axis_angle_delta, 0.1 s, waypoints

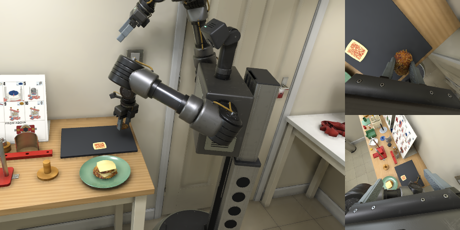R 466 -11 514, 62 4 -79, 10 -100 2, 110. L 456 -80 63, 14 -12 -98, -65 -76 0, 36. Base. Camera 302 1105 778, -6 -88 -47, -99 0 11

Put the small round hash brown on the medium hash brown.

right position: 0.0 0.1 0.0; rotation: -0.01 0.93 0.36 0.7
left position: 0.2 2.1 1.7; rotation: 0.32 0.53 -0.79 1.3; gripper: 3.5
base: 0.0 0.0 0.0
